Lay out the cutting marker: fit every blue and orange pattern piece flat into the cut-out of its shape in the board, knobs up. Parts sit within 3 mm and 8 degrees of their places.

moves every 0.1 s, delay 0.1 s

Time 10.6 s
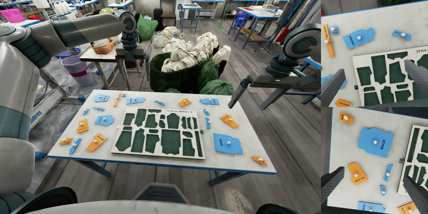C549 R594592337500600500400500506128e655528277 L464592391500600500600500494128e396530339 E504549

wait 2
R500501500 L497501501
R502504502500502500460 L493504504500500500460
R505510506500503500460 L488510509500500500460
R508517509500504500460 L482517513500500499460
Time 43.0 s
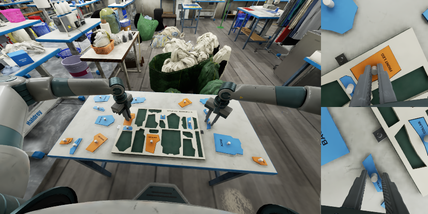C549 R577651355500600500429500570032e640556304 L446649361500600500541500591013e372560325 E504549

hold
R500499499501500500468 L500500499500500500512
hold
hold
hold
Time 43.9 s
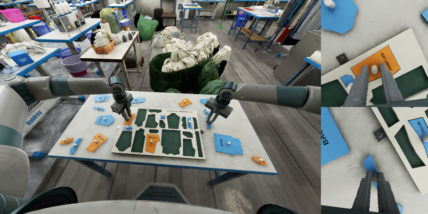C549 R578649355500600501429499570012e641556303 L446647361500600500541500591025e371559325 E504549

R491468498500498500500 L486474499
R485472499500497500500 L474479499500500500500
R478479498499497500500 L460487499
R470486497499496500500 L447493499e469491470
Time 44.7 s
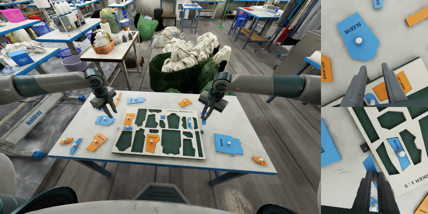C549 R564638354500600500424500565012e635550310 L421638361500600500542500591033e357553311 E504549

R477515498 L459506499
R485519498500497501500 L472510499
R491520499 L484511499
R496516499 L492511499
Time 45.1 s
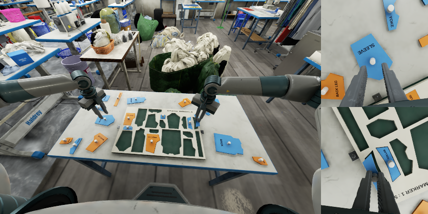C549 R556642354500600500422500563012e630552316 L408640361500600500542500591033e350553302 E504549

R499512499 L498508499
R500506499501500500500
hold
hold
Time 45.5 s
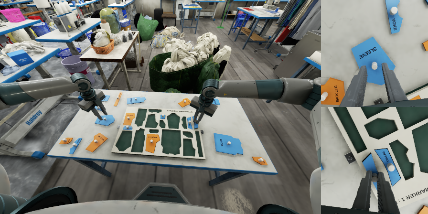C549 R556646354500600500422500562012e629555316 L407643361500600500541500591033e349555301 E504549

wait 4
R502499500
hold
hold
L501499500
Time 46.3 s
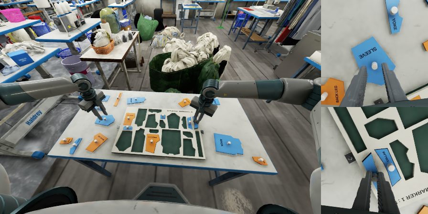C549 R556646354500600501422499562012e629555316 L407643361500600500541500591033e349555301 E504549

hold
hold
R500500498 L501505499
R500501497 L501511499
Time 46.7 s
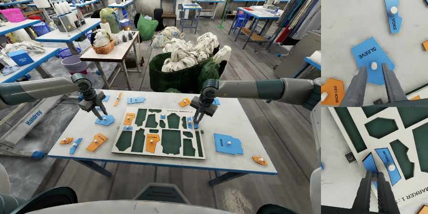C549 R556646354500600501422499562012e629555316 L407643361500600500541500591033e350555301 E504549

R500503497 L501516499
R500504498 L501517500
R501505499 L501514500
R501504499 L501510499
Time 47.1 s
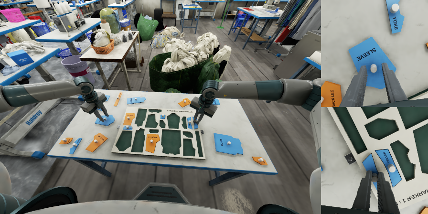C549 R556647353500600501422499562012e629555316 L407649361500600500542500591033e350557302 E504549

R501503499 L501505499
R501501499500500499500
hold
hold
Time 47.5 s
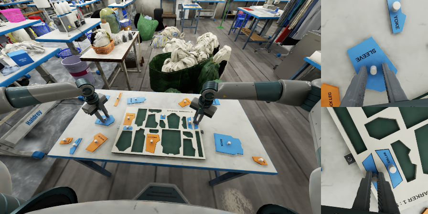C549 R556649353500600501422500562012e628556316 L407651361500600500541500591033e351558303 E504549

R500499499 L500499499
hold
R500499499500500500512 L500499499500500500468
hold
hold
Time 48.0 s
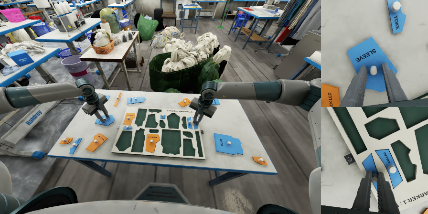C549 R556649353501600500422500562020e628556316 L407651361500600500542500591031e351558302 E504549

hold
R501495499 L501494499
R501486499 L501487499e500492501
R502478498500500501508 L502477498500503500500
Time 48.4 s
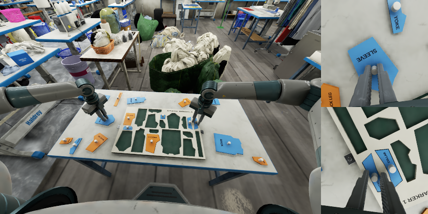C549 R556648353501600500422500562024e628556316 L407650361500600500542500591013e351558302 E504549

R504473496 L504469496500509500500
R509476491 L509467491500518500500
R516481485 L516471484500527501500
R524488478 L525478476500534501500
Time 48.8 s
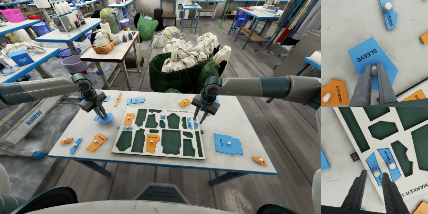C549 R557641352500600500422500562032e630552315 L409642360500600500552499585013e350554301 E504549

R533493472 L534486469500537500500
R540496466 L540491463499538500500e507496511
R544498462 L544496458499539500500
R546499460e536496453 L546498455499539500500
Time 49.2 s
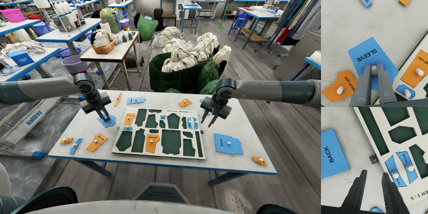C549 R568638343500600501422499562032e639551306 L419637350500600500582500557013e350553302 E504549

R547500459 L547499454500539500500
R546500460 L546500455500538500500
R544499461 L544502457499538500500
R539500466 L539505462499538500500
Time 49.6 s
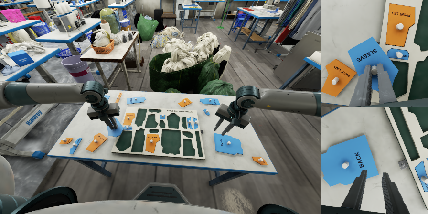C549 R583638330500600501422499562032e652550289 L434637336499600501599500516013e354553309 E504549

R533503471 L533510467499539500500e523506526
R525507477 L525515475499536499500
R517510484 L517519482500531499500
R510512490 L510519489500523500500
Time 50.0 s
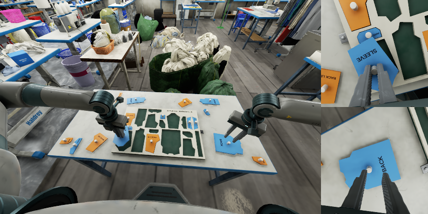C549 R593640321499600501422499562032e659550273 L445641326500600500596500473013e362555317 E504549

R505512494 L505516494
R502509497 L502511497
L500506499
hold
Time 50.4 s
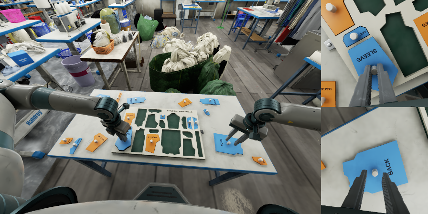C549 R595643320500600500422500562032e660552270 L447646324499600500591501459013e365559320 E504549

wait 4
R499499499
L498500499
R498499499
hold
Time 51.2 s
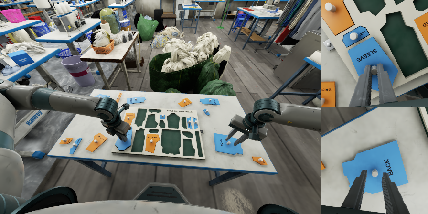C549 R595644320500600500422500562032e660552270 L447646324499600500591501459013e365559320 E504549

hold
L500499499
hold
R500500499
R500505500 L500500499500501499500
R501511500
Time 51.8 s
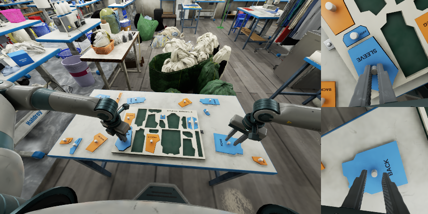C549 R595644320500600500422500562032e660552270 L446647324499600500591501459013e364559320 E504549

R500516500 L500503499
R500517500 L500504499
R500514500 L500506499
R500510499 L500505499
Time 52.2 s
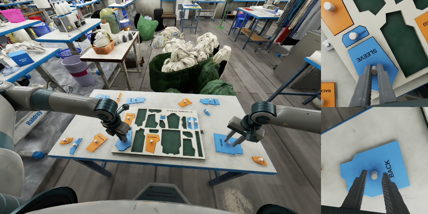C549 R595648320500600500422500562032e659554271 L447647324500600500591500458013e364560319 E504549

R500505499 L499503499
L499501499
hold
hold
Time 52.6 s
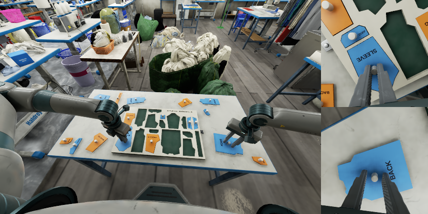C549 R595651320500600500422500562032e659555271 L446649324500600500591500458013e364561319 E504549

R499499499500500499468 L500500499500500500511
hold
hold
hold
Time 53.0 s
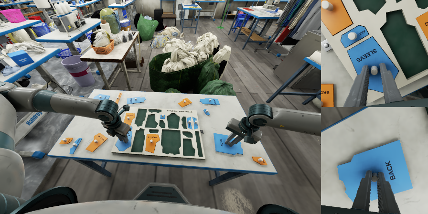C549 R595651320500600500422500562013e659555272 L446649324500600500591500458024e364561319 E504549

R500498499 L500498499
R500491499 L499490499
R499483499e500490501 L499481499500500500508
R496473500500504500500e500489501 L496474499
R492467500500509500500e499487504 L491473499
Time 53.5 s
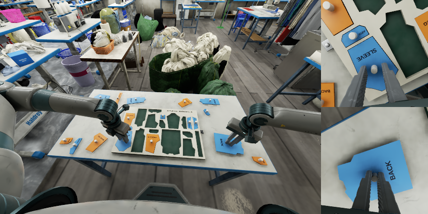C549 R595649320500600500422500562013e659554271 L446647324500600500591500458032e364560319 E504549

R482469500500516500500 L480478499
R470474500500522500500 L469484499
R457482501500526500500 L455490500e463488457
R446489501500527500500 L444495500e459489446
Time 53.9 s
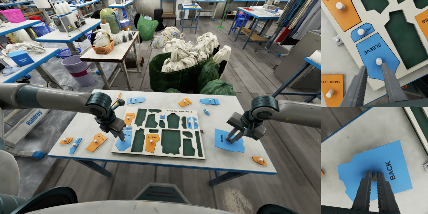C549 R590640320500600500432500573013e658551274 L441639324500600500591500458032e358554314 E504549

R438495501500527500500 L435498500e456491435
R433497501500528500500 L430499500e458494429
R432499501500528501500 L427499499e463495427
R431499502500528501500 L427499499
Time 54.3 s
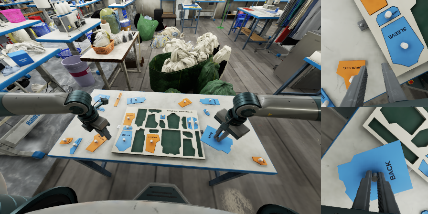C549 R572637321501600500457501590013e649551293 L422638324501600500591499458032e345552294 E504549

R431499502501528501500 L427499500
R431500501500528501500e439511558 L427499499
R431499502501528501500 L427499500
R432500501500528501500 L427499499
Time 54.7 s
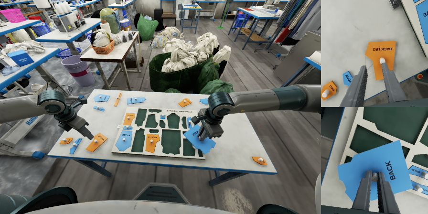C549 R552637322501600500484500599013e632555314 L401638325501600499591499458032e335551270 E504549

R434501501500528500500 L430499499
R438503501500528500500 L434499499
R446508501501528501500 L444501499
R457512501501527501500 L454504500
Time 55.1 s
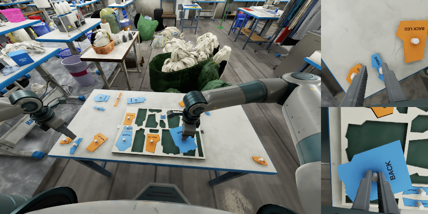C549 R528638323501600499520501598013e611559329 L375638325501600499591499458032e333551253 E504549

R470517500501524501500 L468508500
R480519500501520501500e478517506 L479511499
R490518500501513500500 L489511499
R496514499 L495510499
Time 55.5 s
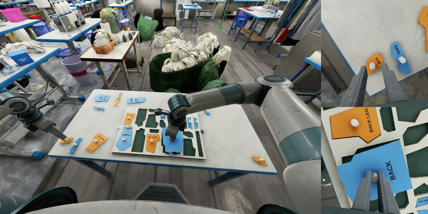C549 R516643323501600500546500589013e599566333 L362641325501600499591499458032e333551248 E504549

R499508499 L499506499
hold
hold
hold
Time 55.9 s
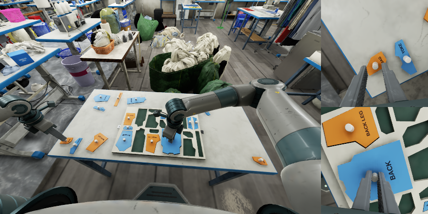C549 R514647323501600500551499586013e597568333 L361644325500600499591499458032e333551249 E504549

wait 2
R502499499 L502498499
hold
L502498499
R502499499
hold
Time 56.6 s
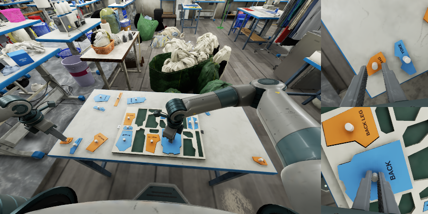C549 R515647323501600500551499586013e598568333 L361644325500600500591500458032e333551249 E504549

hold
hold
R501500499500500501500 L501505499
R501501499500501501500 L502511499501500500500
R501503499 L502516499
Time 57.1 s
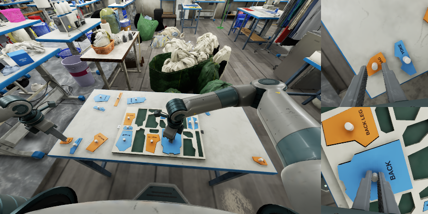C549 R515647323501600500551500586013e598568333 L361644325500600500591500458032e333551249 E504549

R500504499 L501517499
R500505499 L501514499
R500505499 L501510499
R501503499
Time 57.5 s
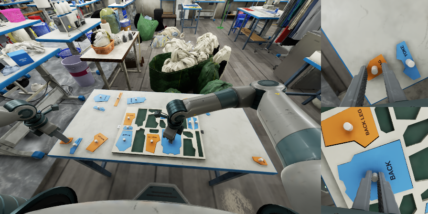C549 R515648323500600500552500585013e598570333 L361649325500600500591500458032e333551250 E504549

hold
hold
hold
R501501499500500500511 L501499499500500501468
hold
